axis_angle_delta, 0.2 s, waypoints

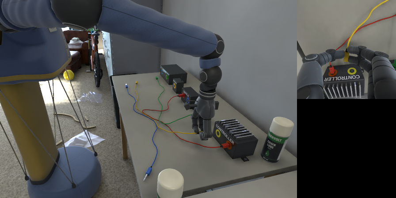R 850 -544 62, 0 0 -100, 1 100 0, 5, tips 0 -15 158, 15 11 159, -15 14 159. Base. Camera 583 -1172 571, 7 88 -47, 100 -7 1

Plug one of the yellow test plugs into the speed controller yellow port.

position: 1.9 1.0 -1.1; rotation: -0.01 -0.01 1.00 9.2; gripper: 0.0; thumb: 0.0 1.6 -1.0; index: 0.0 -1.2 -0.7; middle: 0.0 -1.5 -0.8
base: 0.0 0.0 0.0
